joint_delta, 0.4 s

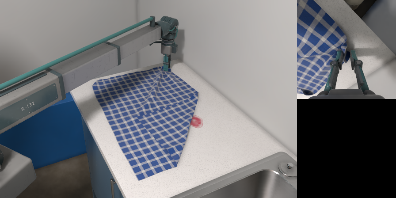R joints 10 89 262 262 0 -89 -106, 1021 -163 933, 0 0 -100, 99 11 0, 19. Torso joints 681. Base. Camera -268 -745 1726, 72 38 -58, 47 -88 1

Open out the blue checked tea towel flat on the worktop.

R499519499499500481503516 B500500500
